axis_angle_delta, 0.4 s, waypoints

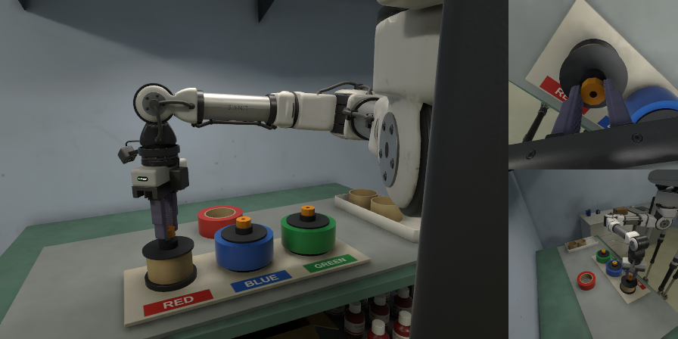R 658 163 920, 1 1 -100, 75 -66 0, 27. Base. Camera 87 255 1140, 88 -42 -21, -44 -90 -4

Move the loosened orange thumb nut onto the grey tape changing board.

position: 0.0 2.2 2.0; rotation: 0.01 0.00 -1.00 16.5; gripper: 0.0
base: 0.0 0.0 0.0
